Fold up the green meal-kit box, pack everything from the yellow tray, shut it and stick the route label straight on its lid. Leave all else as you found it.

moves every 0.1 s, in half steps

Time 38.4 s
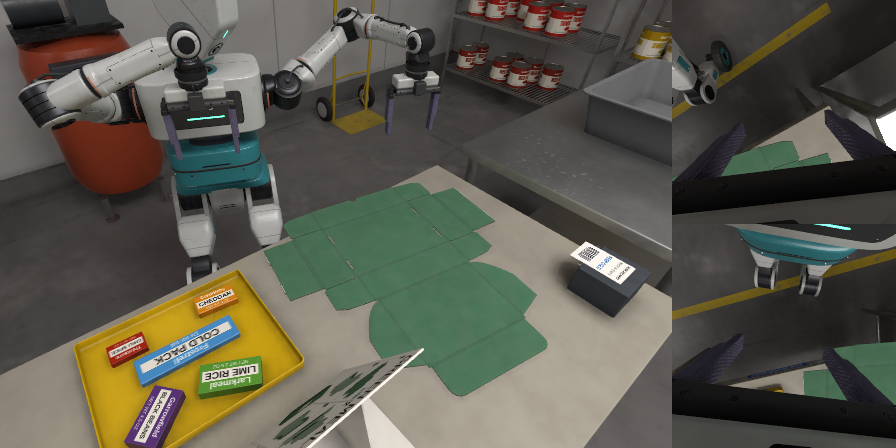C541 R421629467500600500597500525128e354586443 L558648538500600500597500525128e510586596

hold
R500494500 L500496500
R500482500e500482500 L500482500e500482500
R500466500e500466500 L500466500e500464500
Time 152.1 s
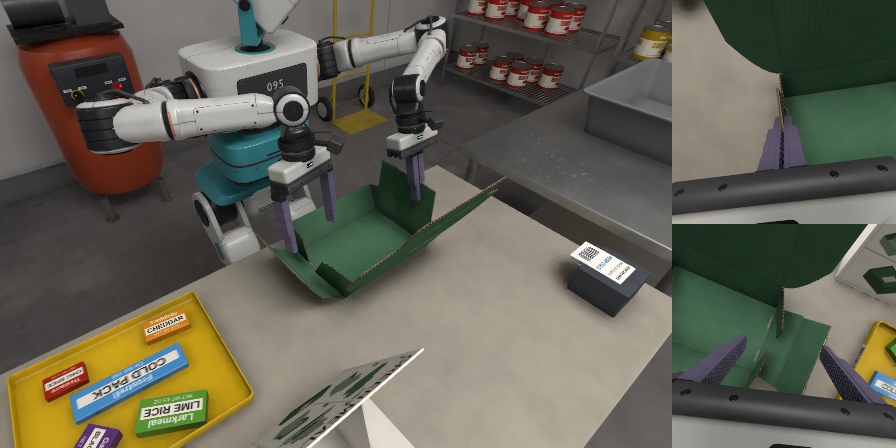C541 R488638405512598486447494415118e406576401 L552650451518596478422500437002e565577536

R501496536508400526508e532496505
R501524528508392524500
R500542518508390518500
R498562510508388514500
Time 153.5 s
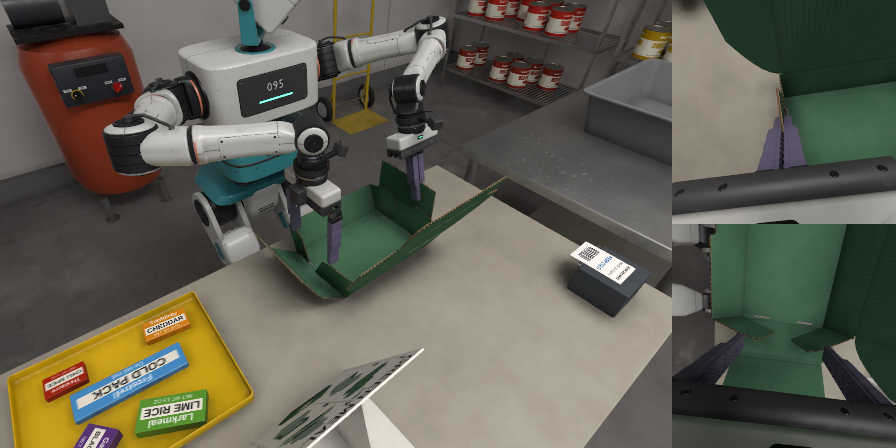C541 R488652411500600500563500422126e414585399 L552650451518596478422500437002e565577536

hold
hold
R514510480506498506500
R523520468512498510500
R510522486
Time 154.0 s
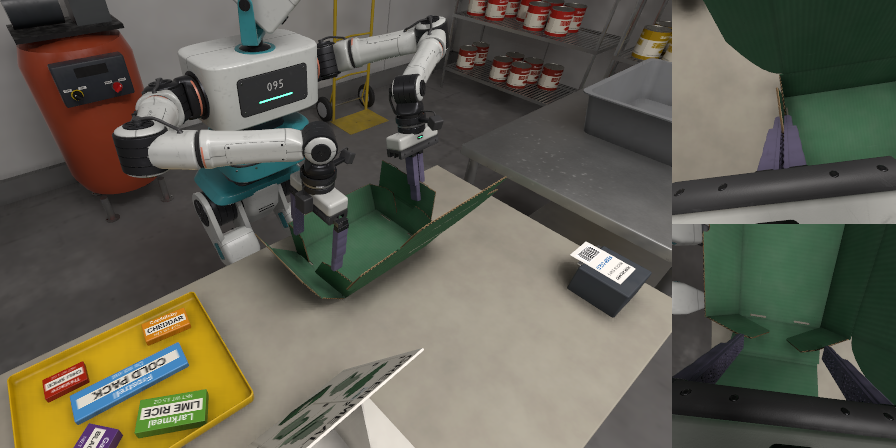C541 R490654407496600504564506423126e418587400 L552650451518596478422500437002e565577536

R492518508
R486514516494500494500
R486512518490500492484
R488508516492500494500
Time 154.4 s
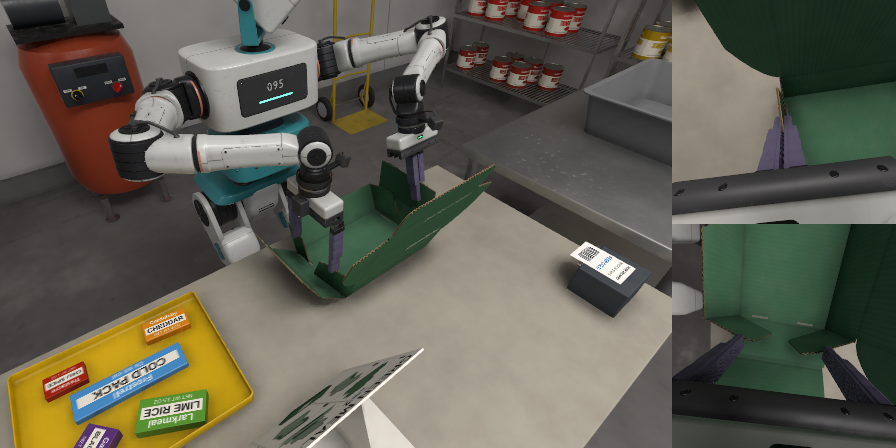C541 R488657410499600501564501423126e415588399 L552650451518596478422500437002e565577536

R492510512498500498464
R494518508
R498520502500500500460
R500518500e500500500
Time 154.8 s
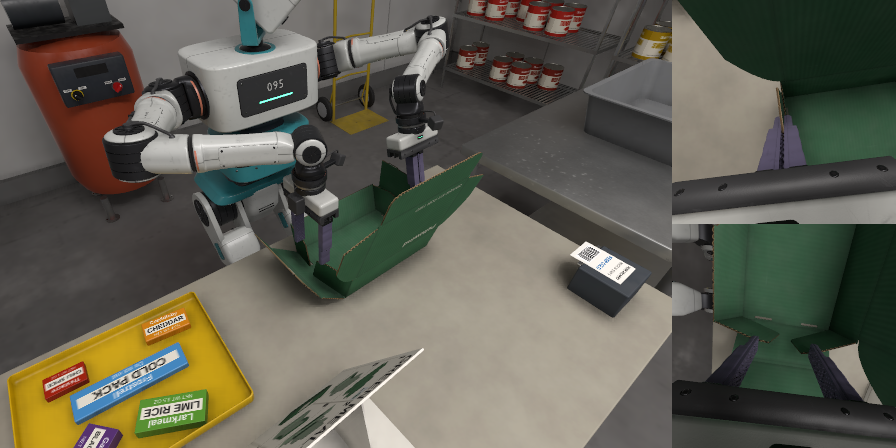C541 R487658412499600500564501423072e413588399 L552650451518596478422500437002e565577536

R502516500498500500488
R506520504
R512518508500500500489
R514520512
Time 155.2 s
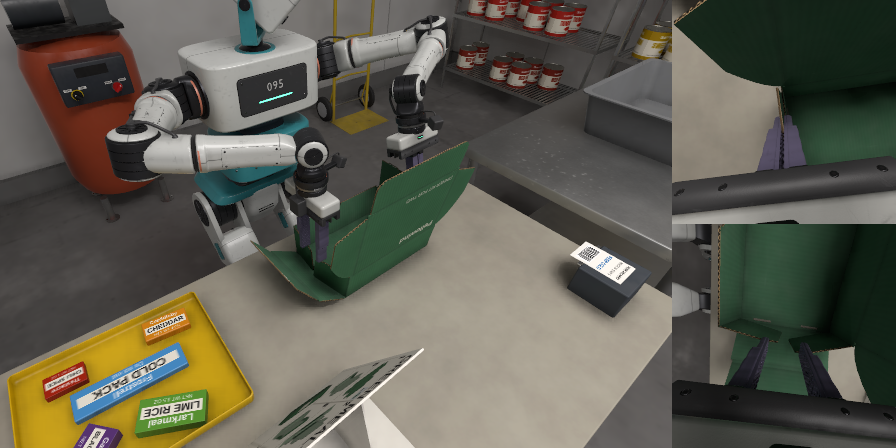C541 R488660412500600499564500423047e414588399 L552650451518596478422500437002e565577536

R516516512502500500487
R516520510
R516516506500500500500
R510520502
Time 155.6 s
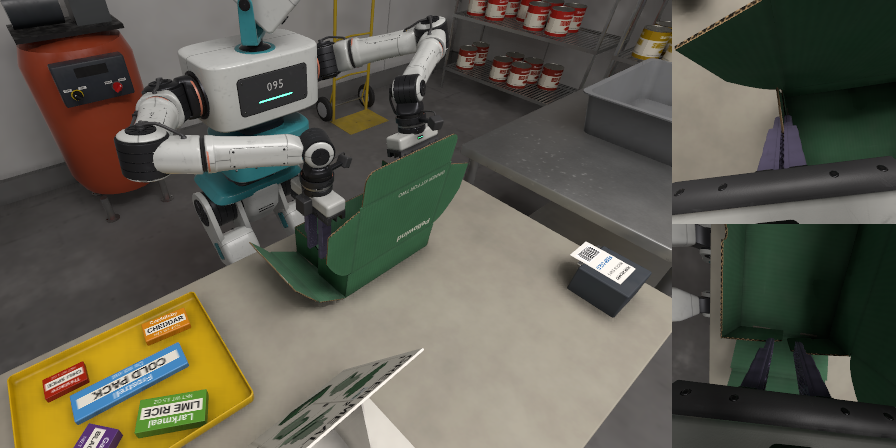C541 R490661415500600500564500423032e418589400 L552650451518596478422500437002e565577536

R506524498
hold
R502522494502500500503
R502522494502500500503
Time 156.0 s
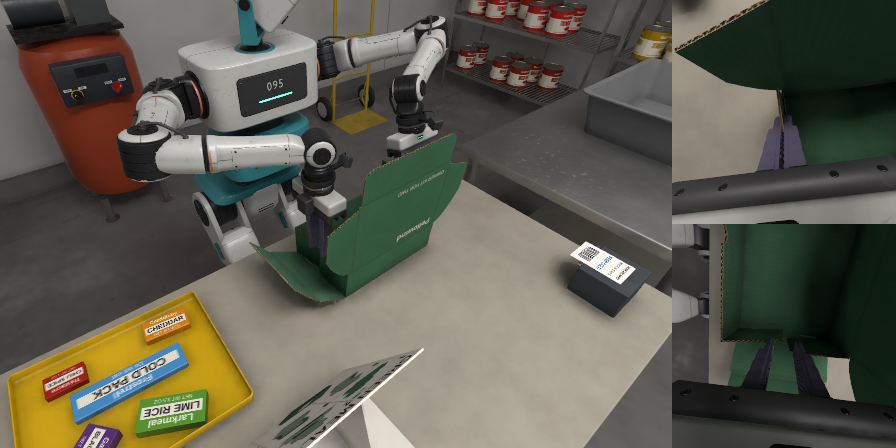C541 R491662415500600500563500423031e418589400 L552650451518596478422500437002e565577536

R502522494500500502503
R502522494500500502503
R502522494500500500503
R502522494500498500503
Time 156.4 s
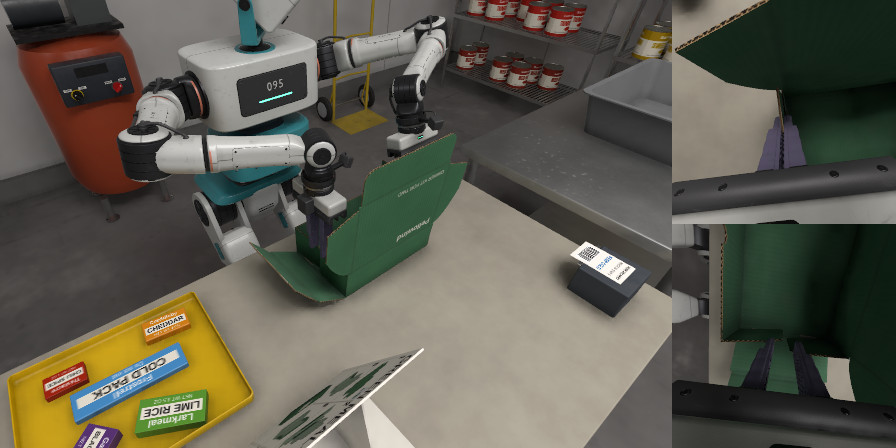C541 R491662415500600499563499423031e418589400 L552650451518596478422500437002e565577536

R500522494502498502503
R500522494502500502503
R500522494500500502503
R500522494500500500503
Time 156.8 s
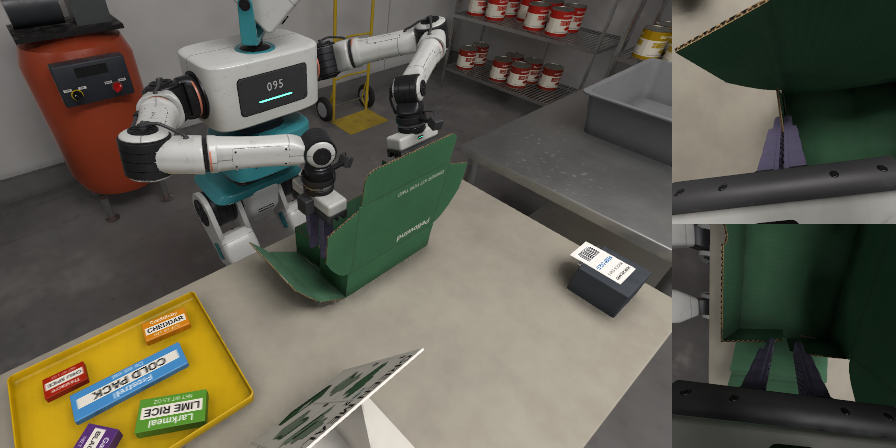C541 R491662415500600499563500423031e418589400 L552650451518596478422500437002e565577536

R502522494500500500503
R500522494502500502503
R500522494502500502503
R500522494500500502503
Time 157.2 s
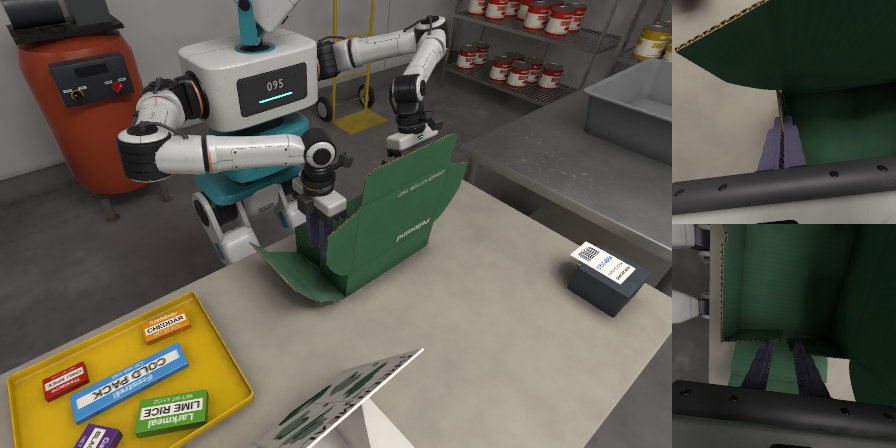C541 R491662415500600500563500423032e418589400 L552650451518596478422500437002e565577536

R500522494500500502503
R500522494500500502503
R500522494500500502503
R500522494502500500503
R500522494502500500503
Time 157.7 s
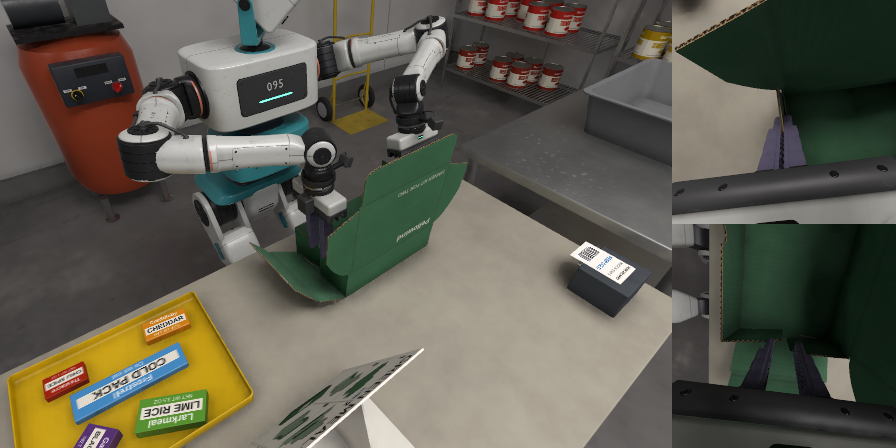C541 R491662415500600499563499423032e418589400 L552650451518596478422500437002e565577536

R500522494500498502503
R500522494500498502503
R502522494500500502503
R500522494502500502503
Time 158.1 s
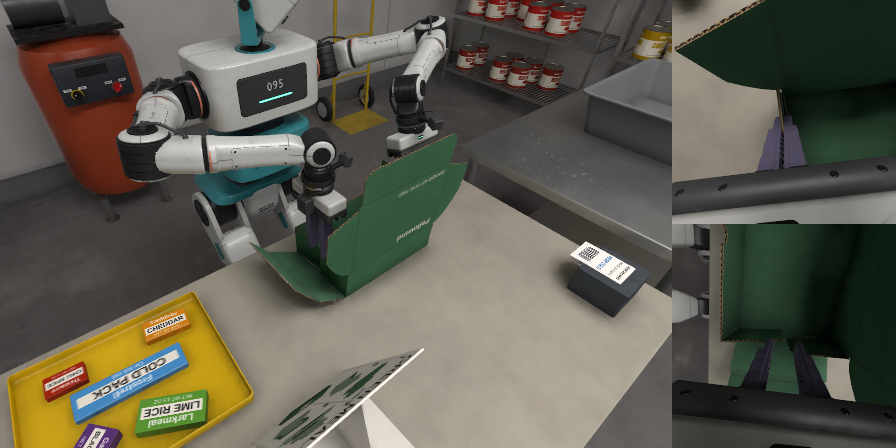C541 R491662415500600499564499423032e418589400 L552650451518596478422500437002e565577536

R500522494502500502503
R500522494500500500503
R500522494500500500503
R500522494500500502503
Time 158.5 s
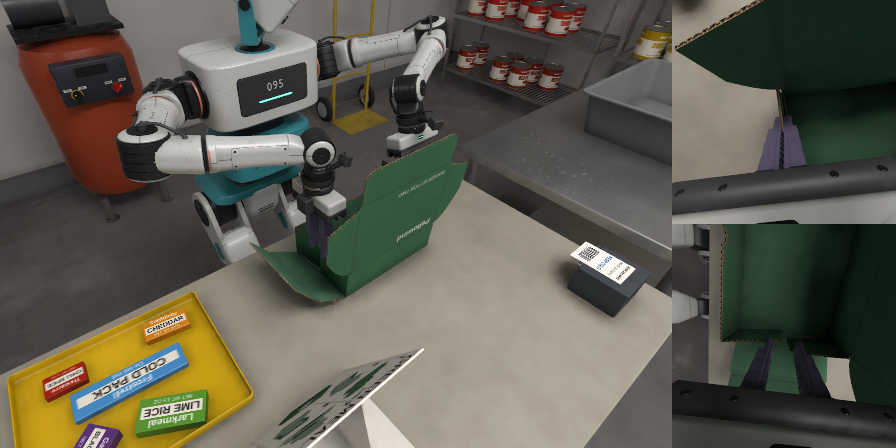C541 R491661415501600499563499423032e418589400 L552650451518596478422500437002e565577536

R500522494500500502503 L500514500502500502514
R500522494502500502497
hold
hold
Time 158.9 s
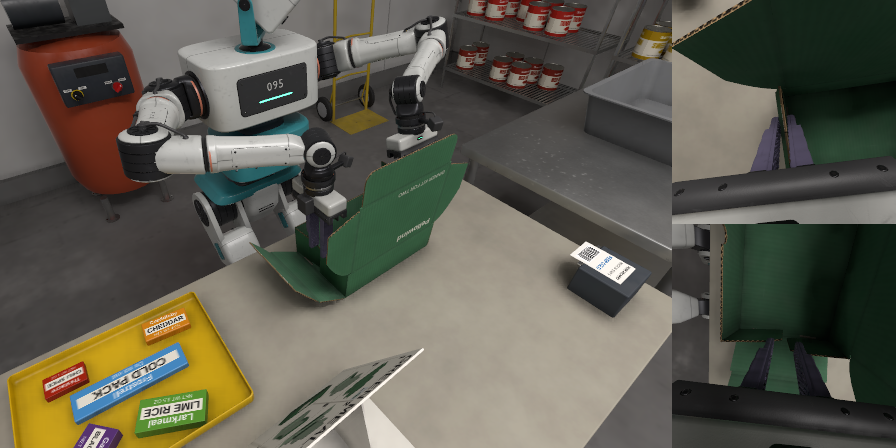C541 R491661415500600500563500423033e418589400 L552650451518596478422500437012e565578535

R500522494500500502507 L500508500500500500509
L494518504496500504500
L488532506494498510540
L484538498492498512540
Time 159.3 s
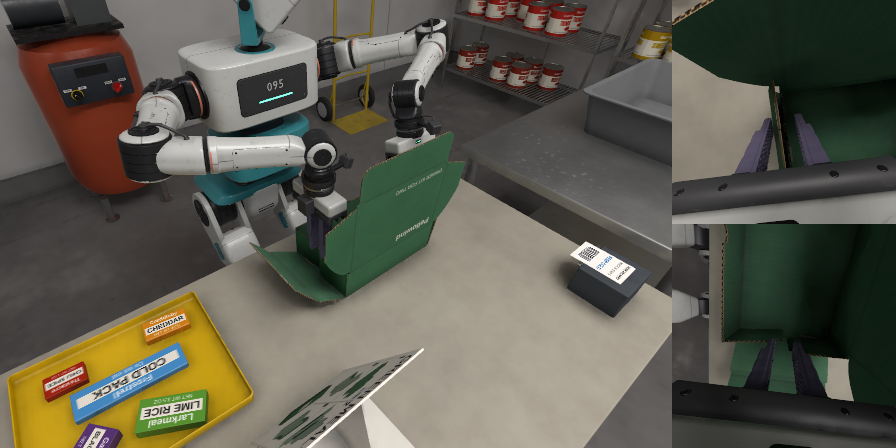C541 R491662415499600499563500423027e418589400 L550655452515596476423496437047e566580538

L480534486490500512540
L478520478484500520539
L481508472477500530539
L484498474469500537500e513538562
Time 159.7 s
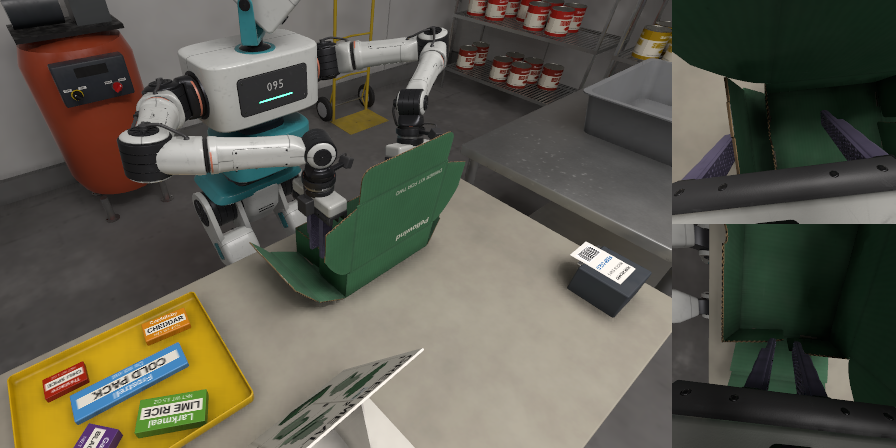C541 R491662415500600500563500423027e418589400 L546659449503594467424481437116e568586543

L486490478463500543500e511544576
L492482488459502551500e504556586
Re500504500 L500478496457502555500e500564592
L510480506455500555500
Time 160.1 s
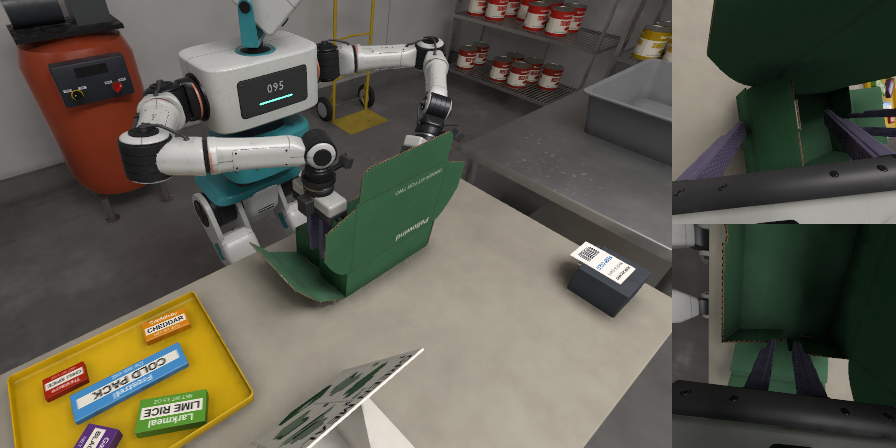C541 R491662415500600500563500423027e418589400 L544656445472577442438439450126e570598561

L520482512455500553500
L524486516457500553500
L524486516457500553500
L524490516455500555500
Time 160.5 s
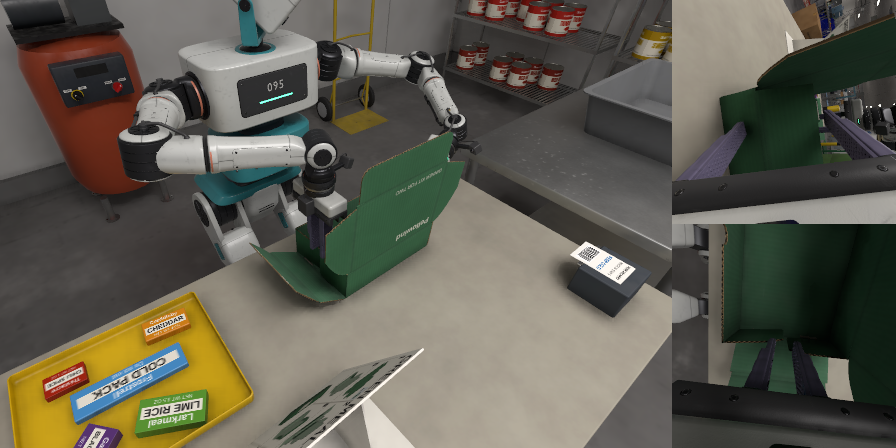C541 R491662415500600500563500423027e418589400 L548652449449537422471408475126e566613573

L524494516453500555460
L516514510467500535460
L502536502490502512460
L488534494510502490500
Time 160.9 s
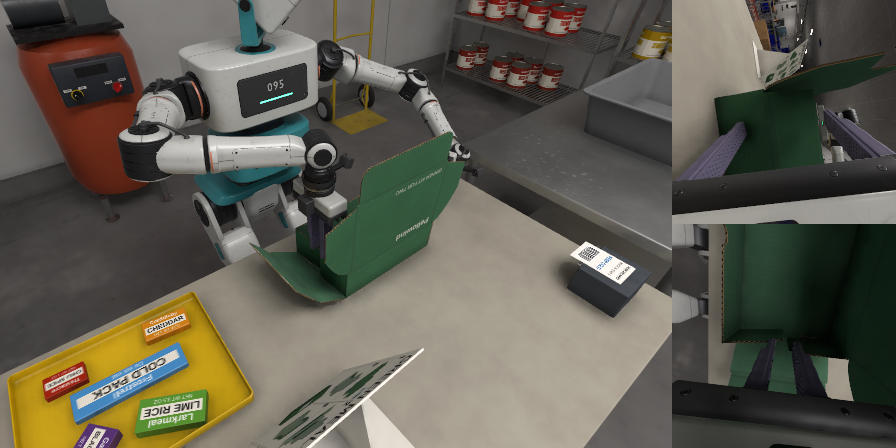C541 R491662415500600500563500423027e418589400 L553654452444498417501400501125e563626571

L484520490525502472500
L484508488531502463466
R500518496 L484508488535502461481
L488512490535500461500
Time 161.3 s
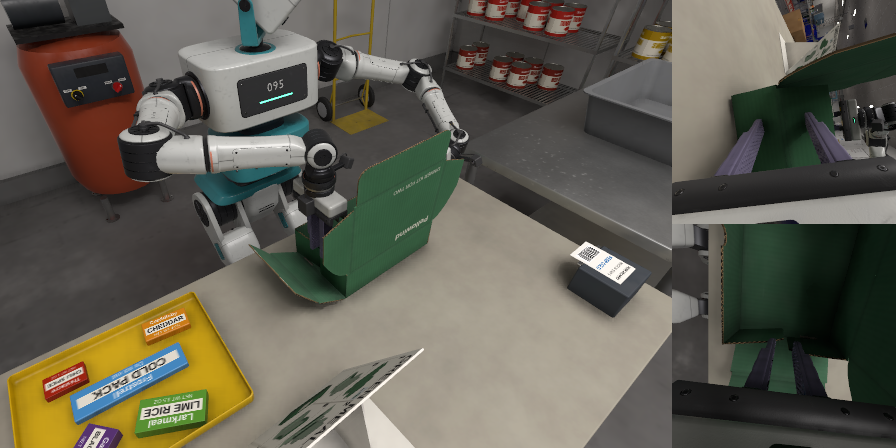C541 R491662415500600500563500422027e418589400 L550657450447531421475405480067e566616573

L488512490535500461492e514440484
L490516490535500459500e515440472
L492518490535500459491e513446462
L494520494535500459500e513448450
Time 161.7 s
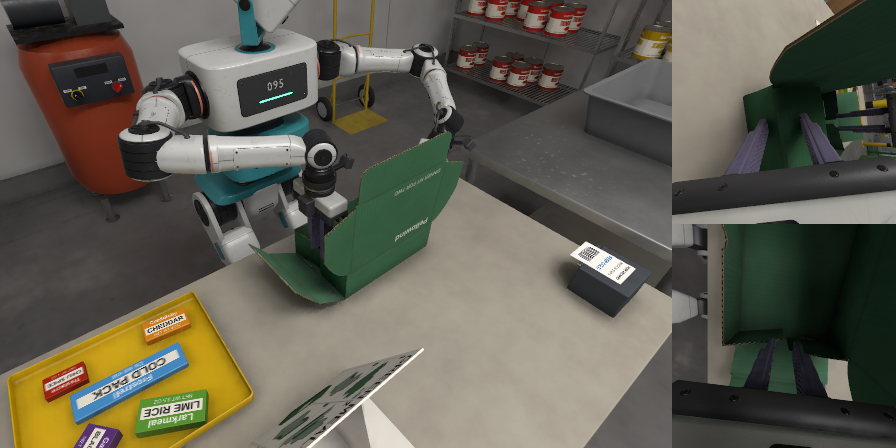C541 R491662415500600499563500422028e418588400 L549659449463564433448426458050e568603568

L494524496535502461491e509448438
L498524500535502463500e505454430
L500524500533500465495e501460428
L504522502529500467500
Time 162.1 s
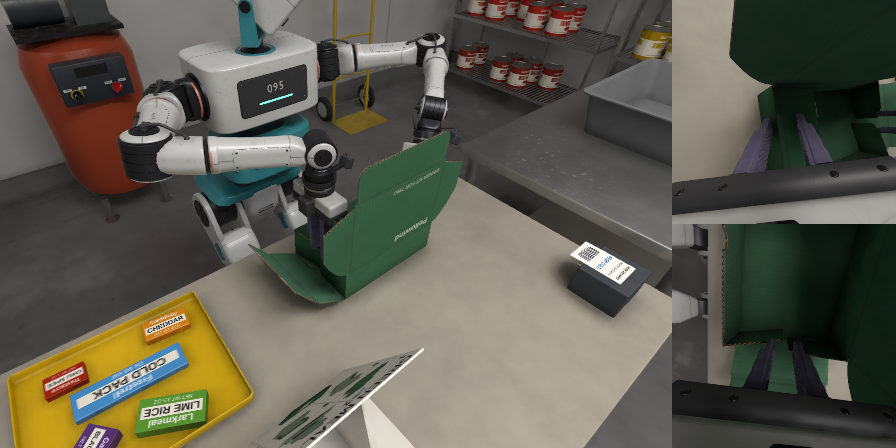C541 R491662415500600500563500422028e418589400 L548662448486586451430456443038e570592554

L506522504527500472500
L506520506518500482500
hold
hold
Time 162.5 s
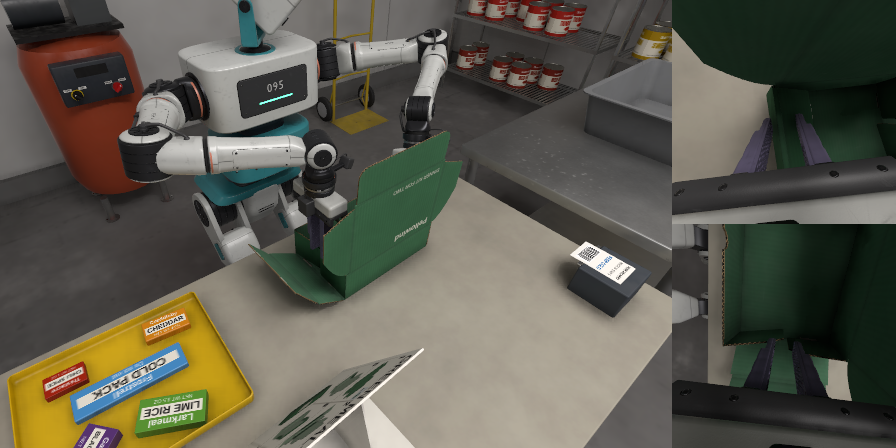C541 R491662415500600500563500422028e418589400 L549663449498592461425473439038e569588546

L504526504507496470503
L508536504505494440500
L510538502495496432500
L514536504487498436496
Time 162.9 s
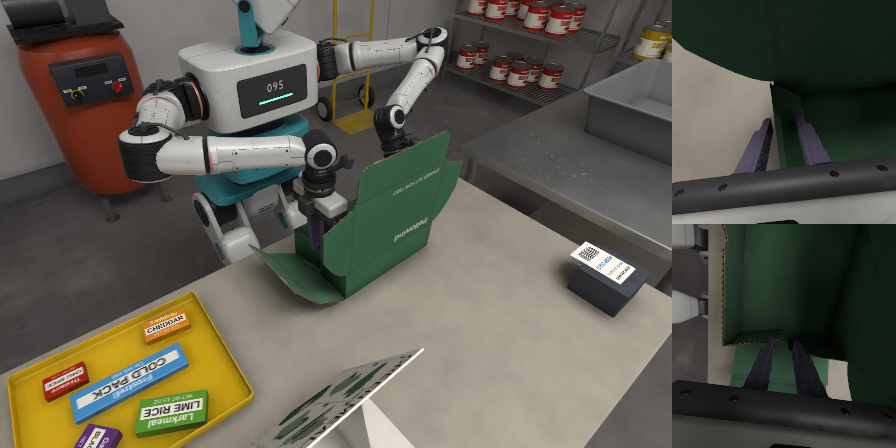C541 R491662415500600500563500422028e418589400 L550668449531586460422499437039e567585536

L514534504483500448500
L512530502481502462460
L510520502488502478500
hold
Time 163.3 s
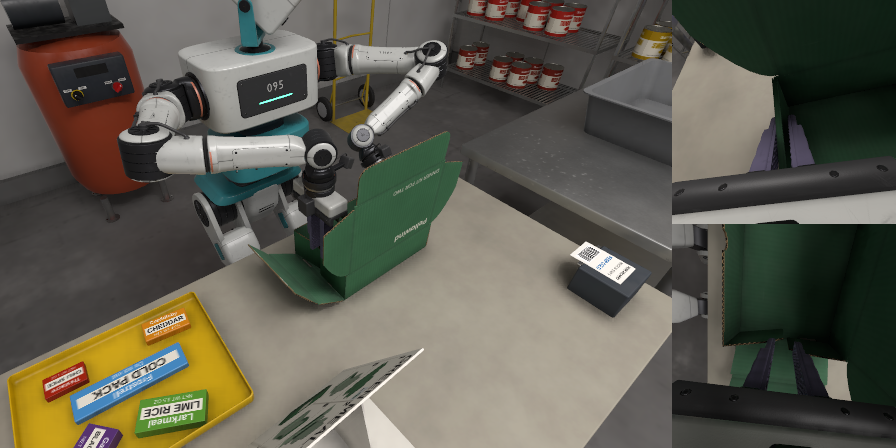C541 R491662415500600500563500422029e418589400 L552671449552568449423512437014e566591529

hold
L506518506506496494500
L506518506500494498500
L504520504494494504500
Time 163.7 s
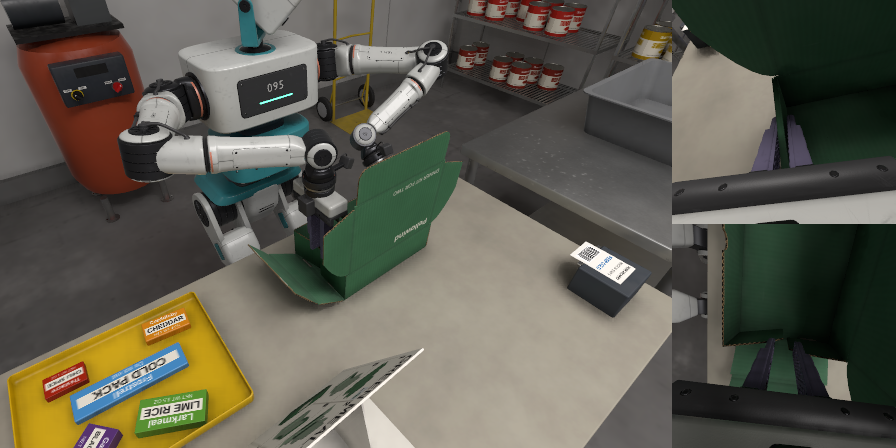C541 R491662415500600499563500423029e418589400 L551671449549567444422506438010e567592532

L504520504496494504500
L504522504498498502500e502512502
L504522504500500502500e500508500
hold
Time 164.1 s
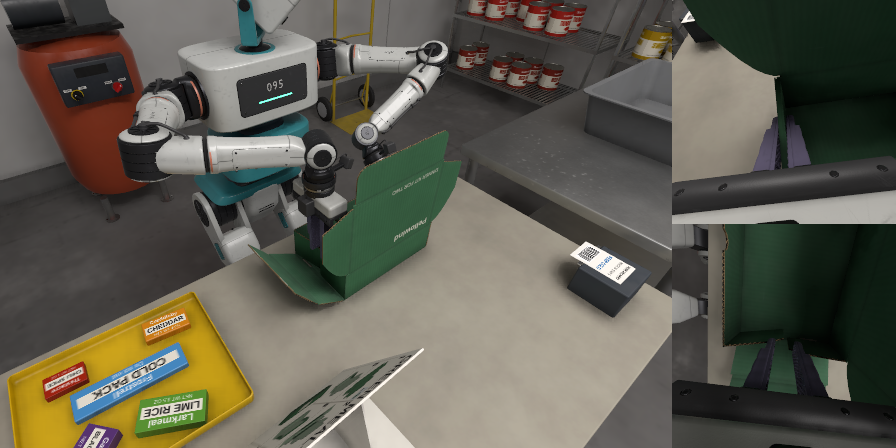C541 R491662415500600500563500423029e418589400 L551671449547567442423500436009e568593534

hold
R496470492496534496536
R492422486492570492540
R488400474490590486540
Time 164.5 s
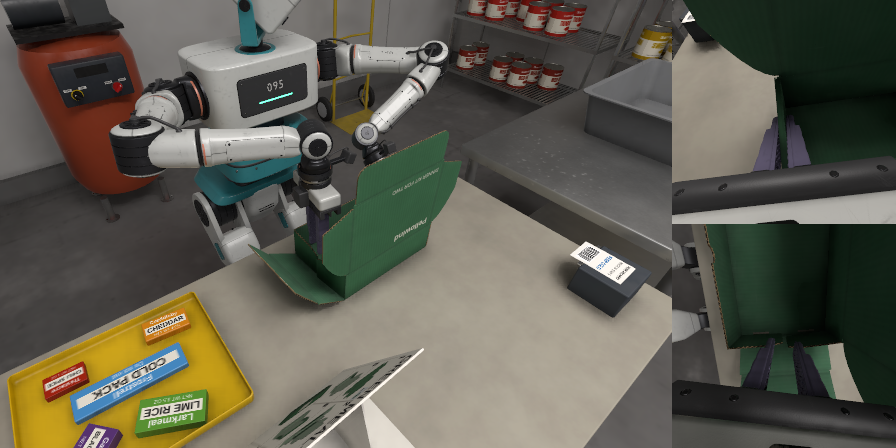C541 R491657414502600498548497412030e415584400 L551671449547567442423500436009e568593534

R481410462492598482540
R467432447500602476540
R457454439511602468540e398492498
R455482439527598458525
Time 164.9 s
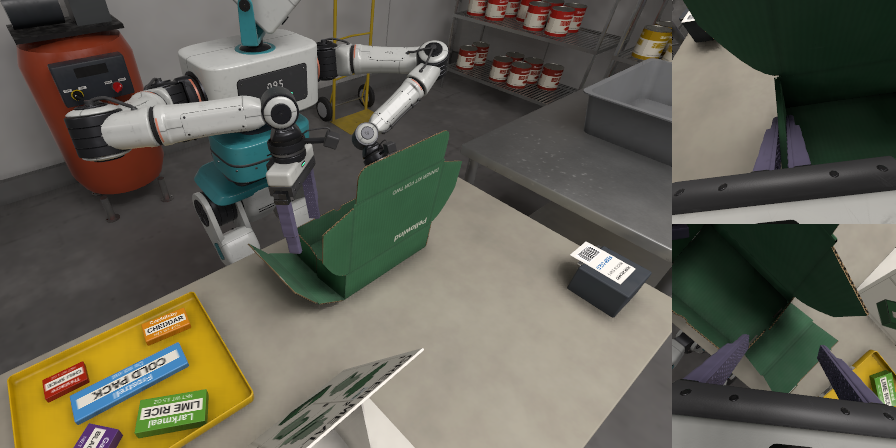C541 R483638403516598490464496407120e398579400 L551671449547567442423500436009e568593534

R461508445541588451508
R479534450557560443500
R499552456563534437500
R512564478559516437500
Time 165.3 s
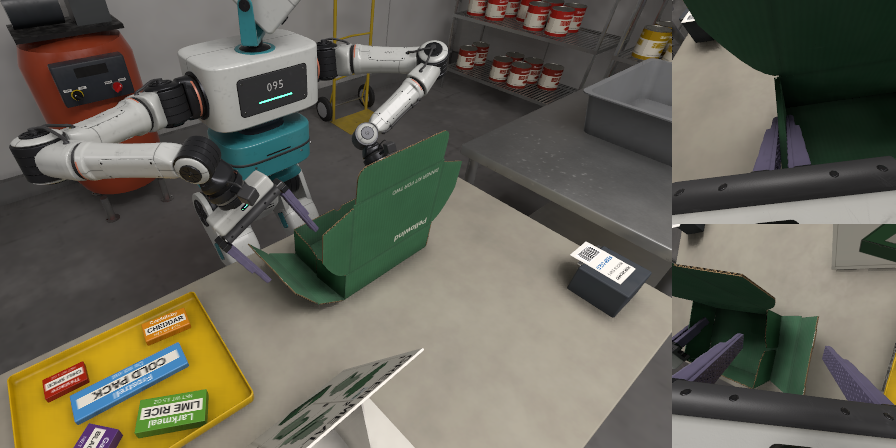C541 R478644392555582512435552444128e368595404 L551671449547567442423500437009e568593534

R526570506549504441500
R540564527539500451500
R551552537529502463500
R557526543518502476500e526532490
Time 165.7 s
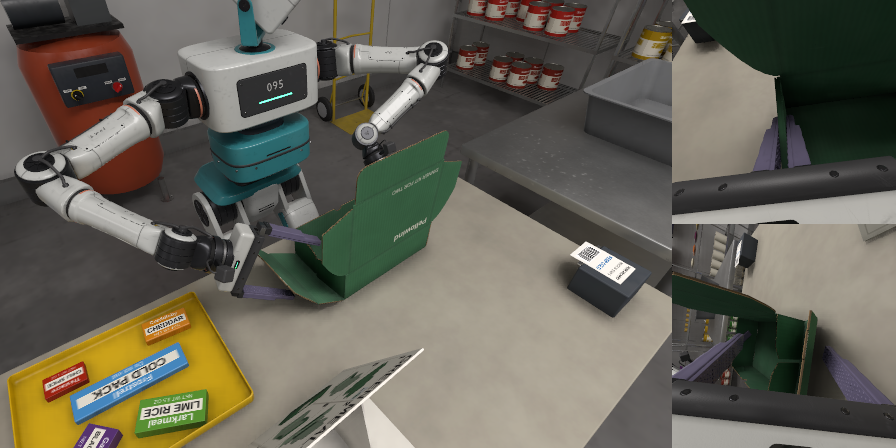C541 R484656395580552531459585466128e364608406 L551671449547566442423500437009e568593534

R553502543510500488500e526510488
R537486529508500488500e514508494
R518478514512500484500e502518502 L502522504502498500500
R508478508518500478500
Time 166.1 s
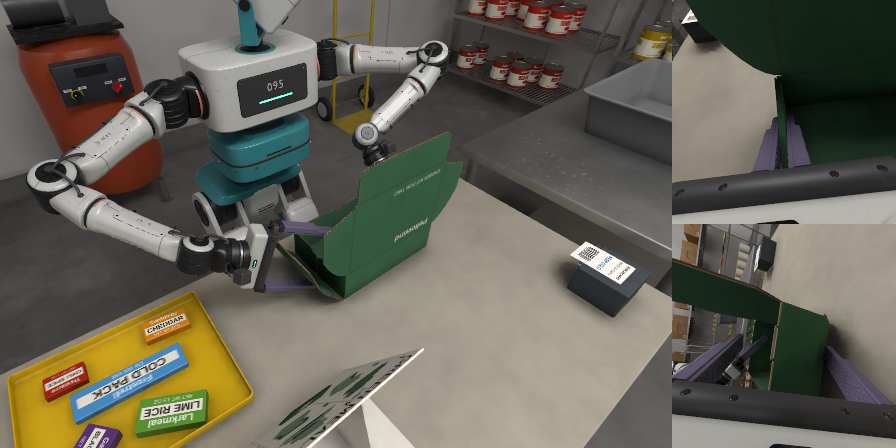C541 R493655403586536535471593476128e367611405 L551671449547566442423500437009e568593534

R508480506522498474500
R508484504523500472500
R508486504523500472500
R506492504522500474500
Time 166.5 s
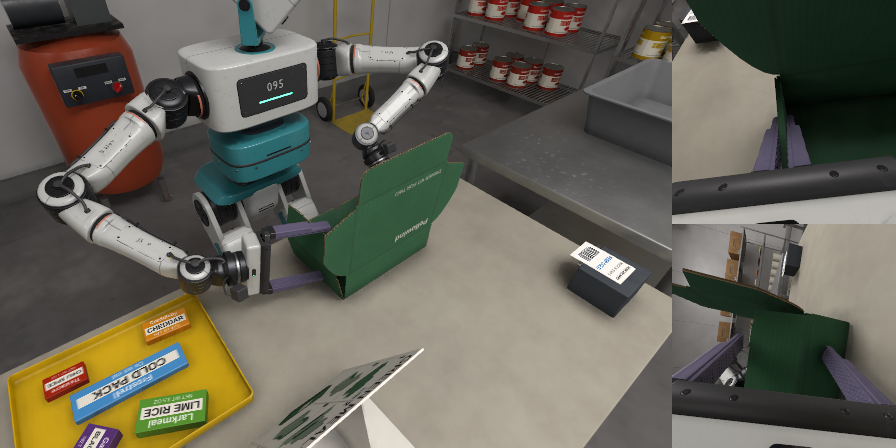C541 R494651404591512540491599492128e368619407 L551671449547566442423500437009e568593534

R506500504520500476460
R506522502510500486460
R506540504500500500460
R510534508488498518500 L502522504
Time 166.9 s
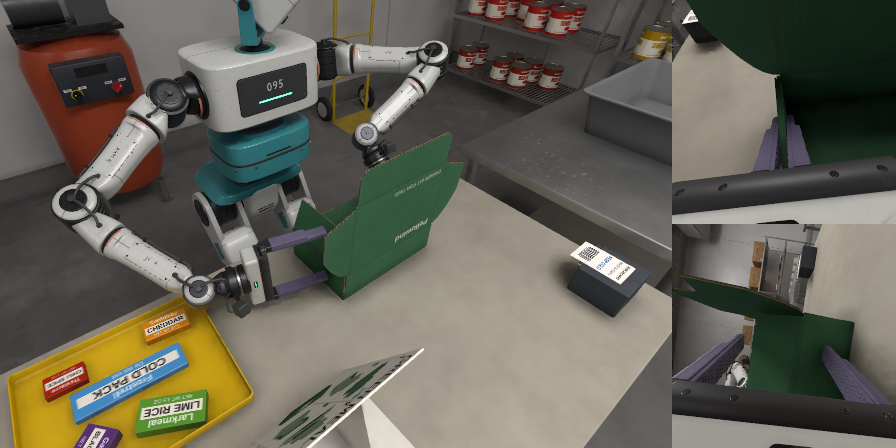C541 R495653404592498540502600501125e371627408 L551671449548566442423500437009e568593534

R514520512475498532460
R516508514469500539479
R516506512467500541492
R514510512467498541500
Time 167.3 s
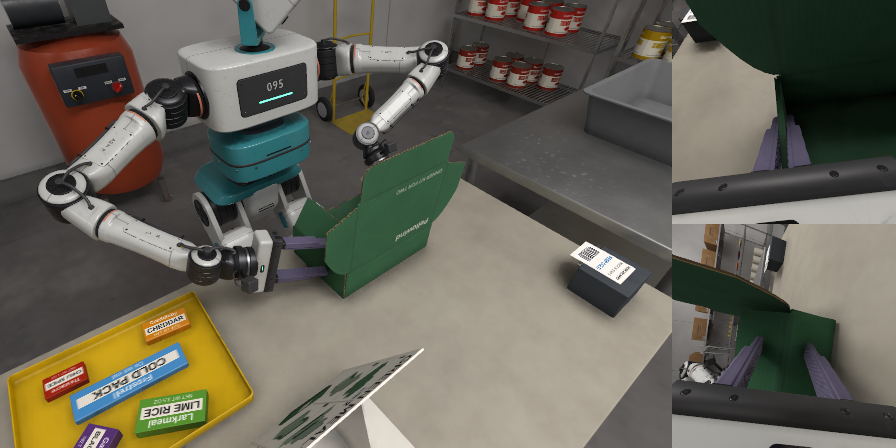C541 R497658406587533536474594478067e370614404 L551671449547566441423499437009e568593535

R514512512467498541492
R512516510467500541500e544412477 Le498514490
R512516510467500541490e558402481
R510518508467500541500e572406487
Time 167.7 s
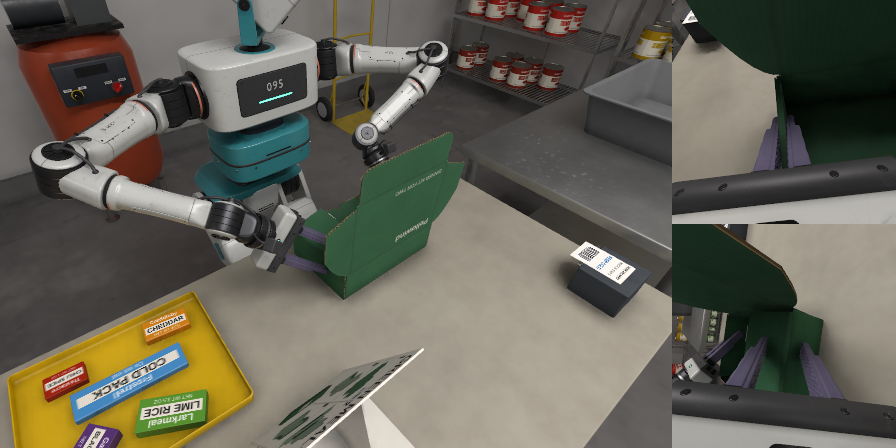C541 R499660407571566523447573456051e379595400 L551671449548566442423500436009e568593535

R508518508467500541490e582416494
R504520504467500539500e586424502
R504520502471498535495e586434508
R500520498475500532500e578452511
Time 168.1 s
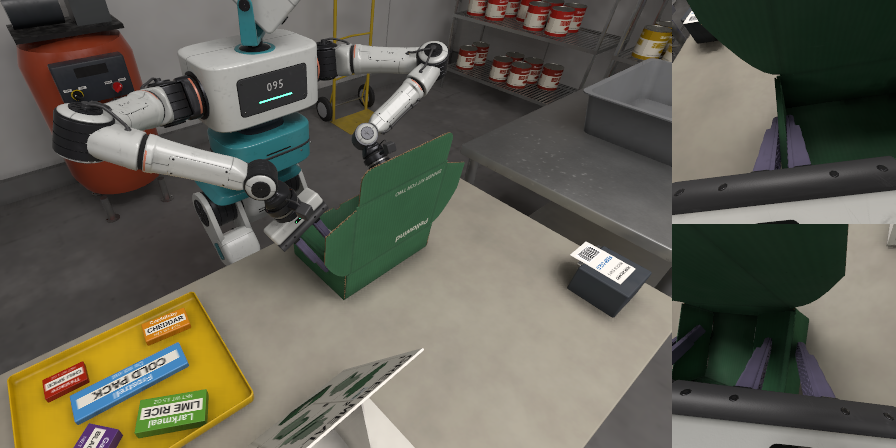C541 R499663408548588504430541441039e397577400 L552671449548566442423500436009e568593534

R498518498480500526500
R498514496488500516500
hold
hold
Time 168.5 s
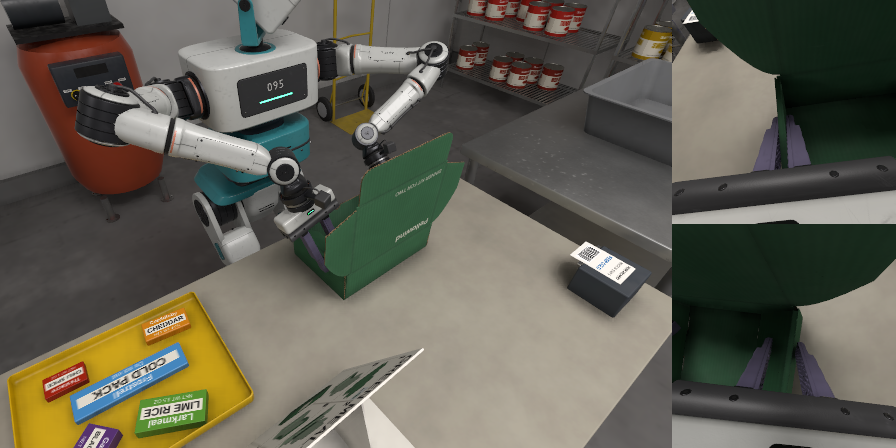C541 R499664408537593495426526438038e406573402 L552671449548566442423500436009e568593534

hold
R500508496496502502497
R496520494470504509508e542482511
R494530490444506513500e574492513
